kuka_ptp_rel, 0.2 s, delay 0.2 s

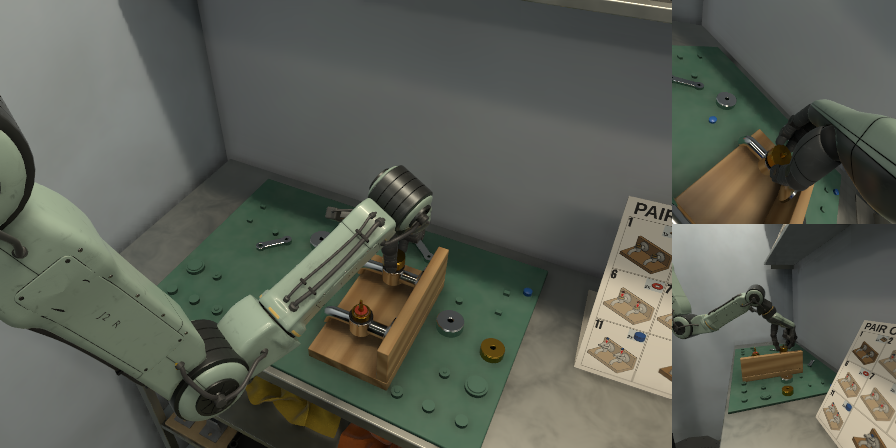R joints 15 13 103 23 -87 -35, 619 -44 120, -1 1 -100, 91 42 0, 33, tips 19 30 149, 31 81 150, 8 82 150, -13 52 67. Torso joints 755. Base. Camera 7 -443 841, 56 49 -66, 63 -77 -3

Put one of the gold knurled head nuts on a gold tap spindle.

PTP_REL {A1 -4.28, A2 -1.21, A3 1.70, A4 -11.77, A5 0.93, A6 17.14}
GRIP(17.6)
